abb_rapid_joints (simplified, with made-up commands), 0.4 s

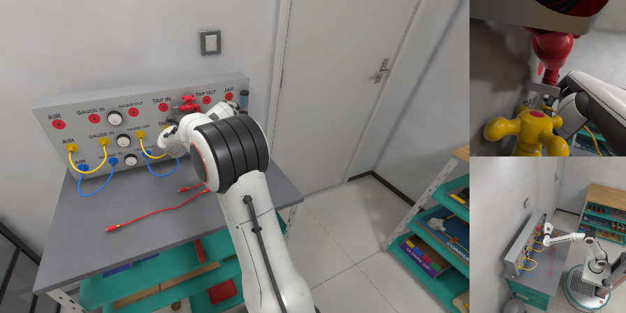R joints -7 29 95 -124 94 116, 753 -188 140, 45 -67 -59, -6 -68 73, 0, tips 23 53 154, 26 79 156, 9 65 88, -15 62 79, -32 60 72. Torso joints 357. Base. Head -23 38. Camera 20 122 586, 72 -31 -62, -40 -92 0
MoveAbsJ [-6.8,29.2,94.8,-124.0,94.4,116.3], v10, fine, tool0;
g_MoveTo 0.0;
Set_thumb [23.5,52.5,154.3];
Set_index [25.9,79.4,156.3];
Set_middle [9.4,64.6,88.4];
Set_ring [-14.8,61.8,78.7];
Set_little [-31.8,59.7,71.6];
Set_torso [357.5];
Set_base [0.0,0.0,0.0];
Set_head [-23.5,38.5];

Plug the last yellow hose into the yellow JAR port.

MoveAbsJ [-7.0,30.5,93.4,-124.3,95.9,117.0], v20, fine, tool0;
g_MoveTo 0.2;
Set_thumb [28.4,78.1,139.1];
Set_index [30.6,54.8,140.8];
Set_middle [9.4,64.5,88.7];
Set_ring [-14.8,60.9,78.9];
Set_little [-30.9,59.6,72.5];
Set_base [0.2,0.1,0.0];
